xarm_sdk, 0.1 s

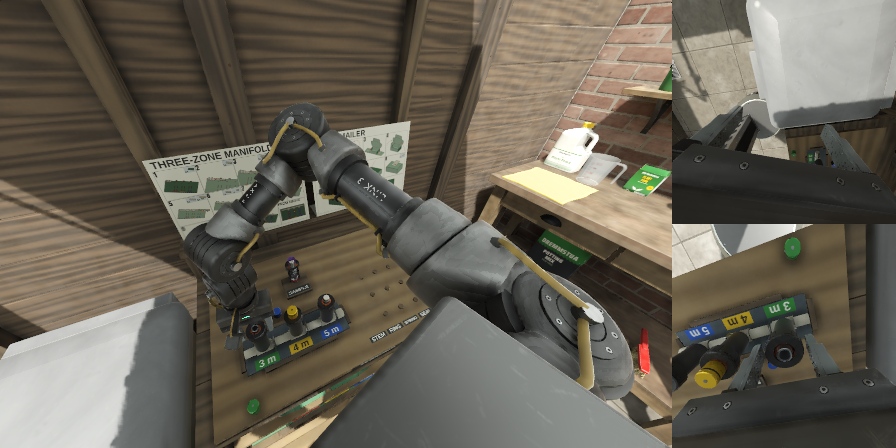R 443 -78 134, 0 0 -100, 33 94 0, 57. L 441 355 346, 0 0 -100, 80 -60 0, 110. Base. Camera 115 -56 693, 58 -51 -64, -66 -75 0
right.set_servo_cartesian([443.0, -77.6, 133.6, -179.8, -0.1, 160.7])
right.set_gripper_position(442)
left.set_servo_cartesian([440.5, 354.5, 345.7, 179.8, 0.1, 53.0])
left.set_gripper_position(850)
base.move(0.0, 0.0, 0.0)

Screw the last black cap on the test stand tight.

right.set_servo_cartesian([443.2, -78.0, 134.2, -179.8, 0.0, 187.7])
left.set_servo_cartesian([440.5, 354.3, 345.9, 179.8, 0.0, 53.0])
